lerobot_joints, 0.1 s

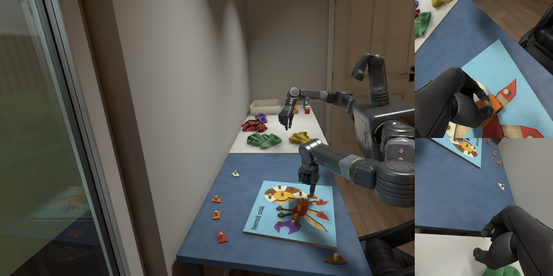R joints 117 89 -96 98 122 -78 -54, 419 -421 154, 0 0 -100, 46 89 0, 12, tips 15 28 124, 15 66 126, 6 43 74, -10 40 66, -22 40 59. L joints 100 74 -92 132 103 -65 -39, 340 218 66, 6 17 -98, 3 98 17, 0, tips 15 -35 124, 16 -57 126, 7 -45 63, -10 -42 56, -22 -41 51. Torso joints 175. Base. Camera 441 1207 639, 29 -91 -30, -96 -27 -11
{"right_j1.pos": 116.7, "right_j2.pos": 88.6, "right_j3.pos": -95.7, "right_j4.pos": 97.9, "right_j5.pos": 121.6, "right_j6.pos": -78.1, "right_j7.pos": -53.6, "right_grip.pos": 12, "right_thumb_x.pos": 14.9, "right_thumb_y.pos": 28.0, "right_thumb_z.pos": 124.3, "right_index_x.pos": 14.8, "right_index_y.pos": 66.0, "right_index_z.pos": 125.9, "right_middle_x.pos": 6.3, "right_middle_y.pos": 43.0, "right_middle_z.pos": 73.7, "right_ring_x.pos": -9.8, "right_ring_y.pos": 40.3, "right_ring_z.pos": 65.8, "right_little_x.pos": -21.7, "right_little_y.pos": 39.6, "right_little_z.pos": 59.3, "left_j1.pos": 100.0, "left_j2.pos": 74.2, "left_j3.pos": -91.9, "left_j4.pos": 131.8, "left_j5.pos": 103.0, "left_j6.pos": -65.0, "left_j7.pos": -38.9, "left_grip.pos": 0, "left_thumb_x.pos": 15.2, "left_thumb_y.pos": -35.5, "left_thumb_z.pos": 124.0, "left_index_x.pos": 15.9, "left_index_y.pos": -56.9, "left_index_z.pos": 125.5, "left_middle_x.pos": 6.8, "left_middle_y.pos": -44.6, "left_middle_z.pos": 63.1, "left_ring_x.pos": -10.0, "left_ring_y.pos": -42.3, "left_ring_z.pos": 56.0, "left_little_x.pos": -21.7, "left_little_y.pos": -41.4, "left_little_z.pos": 50.7, "t1.pos": 175.1, "forward.pos": 0.0, "left.pos": 0.0, "turn_left.pos": 0.0}

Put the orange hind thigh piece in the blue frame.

{"right_j1.pos": 116.8, "right_j2.pos": 88.6, "right_j3.pos": -95.7, "right_j4.pos": 97.9, "right_j5.pos": 121.6, "right_j6.pos": -78.1, "right_j7.pos": -53.6, "right_grip.pos": 12, "right_thumb_x.pos": 14.9, "right_thumb_y.pos": 27.2, "right_thumb_z.pos": 124.3, "right_index_x.pos": 14.6, "right_index_y.pos": 66.3, "right_index_z.pos": 125.4, "right_middle_x.pos": 6.2, "right_middle_y.pos": 43.1, "right_middle_z.pos": 73.7, "right_ring_x.pos": -9.9, "right_ring_y.pos": 40.4, "right_ring_z.pos": 65.9, "right_little_x.pos": -21.4, "right_little_y.pos": 39.5, "right_little_z.pos": 58.9, "left_j1.pos": 97.7, "left_j2.pos": 73.4, "left_j3.pos": -93.1, "left_j4.pos": 132.3, "left_j5.pos": 100.3, "left_j6.pos": -63.0, "left_j7.pos": -38.5, "left_grip.pos": 0, "left_thumb_x.pos": 16.7, "left_thumb_y.pos": -50.1, "left_thumb_z.pos": 119.3, "left_index_x.pos": 18.0, "left_index_y.pos": -42.7, "left_index_z.pos": 120.3, "left_middle_x.pos": 6.8, "left_middle_y.pos": -44.7, "left_middle_z.pos": 63.1, "left_ring_x.pos": -10.5, "left_ring_y.pos": -41.8, "left_ring_z.pos": 56.5, "left_little_x.pos": -21.1, "left_little_y.pos": -41.0, "left_little_z.pos": 51.0, "t1.pos": 175.0, "forward.pos": 0.0, "left.pos": 0.2, "turn_left.pos": 0.0}
